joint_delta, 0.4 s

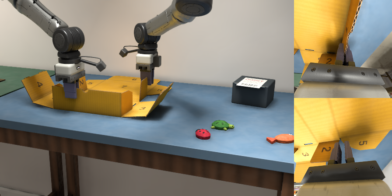R joints 59 15 -93 61 68 -66 -39, 559 -90 55, 0 0 -100, 100 2 0, 13. L joints 66 22 -124 109 50 -62 16, 309 75 59, 0 0 -100, -100 -1 0, 2. Torso joints 508. Base. Camera -712 -551 413, 90 33 -30, 34 -94 0

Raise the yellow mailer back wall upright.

R513561487657433488612501 L500499501498505500499498 B500500500
